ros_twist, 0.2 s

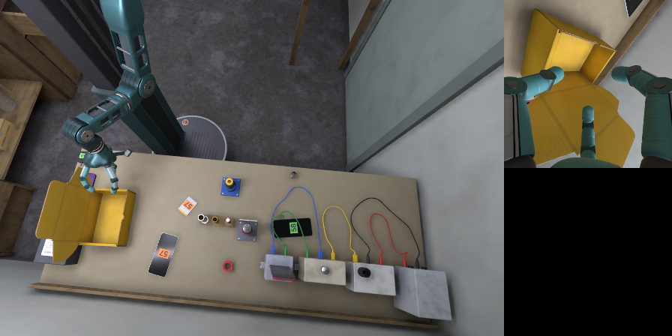R -27 -457 169, 8 -73 -68, 8 -67 74, 71, tips 0 -44 152, 38 22 152, -38 22 153. Base. Camera 527 -572 1072, -4 30 -95, 98 18 1

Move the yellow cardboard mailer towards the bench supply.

twist: {linear: {x: -0.067, y: -0.019, z: -0.134}, angular: {x: 0.51, y: 0.07, z: 0.05}}
gripper: {position: 0.072}
thumb: {thumb_x: 0.000, thumb_y: 0.000, thumb_z: 0.000}
index: {index_x: 0.000, index_y: 0.000, index_z: 0.000}
middle: {middle_x: 0.000, middle_y: 0.000, middle_z: 0.000}
cmd_vel: {linear: {x: 0.000, y: 0.000}, angular: {z: 0.00}}
